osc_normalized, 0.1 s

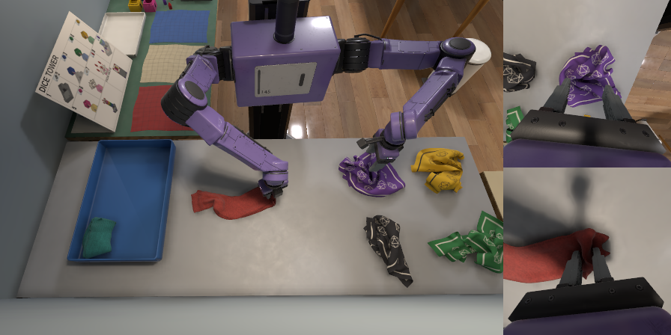R 437 -62 797, 0 0 -100, -33 94 0, 24. L 391 287 932, 0 0 -100, -99 12 0, 61. Base. Camera 766 -151 1757, -42 2 -91, 8 100 -1

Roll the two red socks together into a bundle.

[0.004, -0.010, -0.003, 0.000, 0.000, 0.000, 0.61, 0.000, 0.000, 0.000, 0.000, 0.000, 0.000, -0.29, 0.000, 0.000, 0.000]
